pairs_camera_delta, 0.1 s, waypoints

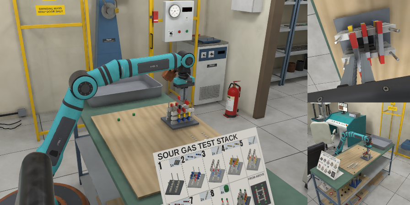R 165 -25 1603, -1 92 39, -89 17 -42, 9. Base. Camera 758, 1 -92 -39

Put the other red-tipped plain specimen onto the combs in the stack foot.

position x=+15 y=+24 z=+5 rotation rx=-0.1 ry=+2.3 rz=+1.1 grip=-9 | base forward=+0 left=+1 turn_left=+0.0
